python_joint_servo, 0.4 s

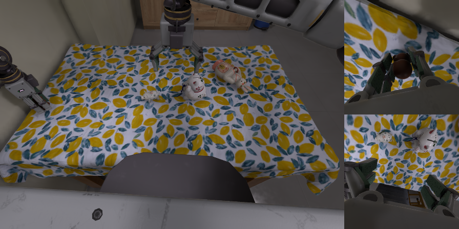R joints 98 22 -84 97 -82 98 -104, 507 19 250, 0 0 -100, 0 -100 0, 112. L joints 1 75 -1 97 -105 91 -43, 479 580 53, 0 0 -100, 77 64 0, 42. Torso joints 250. Camera 98 7 576, 57 3 -82, 6 -100 0
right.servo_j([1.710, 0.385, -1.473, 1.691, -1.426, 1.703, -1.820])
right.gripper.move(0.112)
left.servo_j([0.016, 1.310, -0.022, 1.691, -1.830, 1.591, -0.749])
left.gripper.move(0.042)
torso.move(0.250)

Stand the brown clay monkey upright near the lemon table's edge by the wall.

right.servo_j([1.711, 0.386, -1.472, 1.691, -1.424, 1.704, -1.820])
left.servo_j([0.316, 1.199, -0.221, 1.561, -1.926, 1.665, -0.802])
left.gripper.move(0.039)
torso.move(0.249)
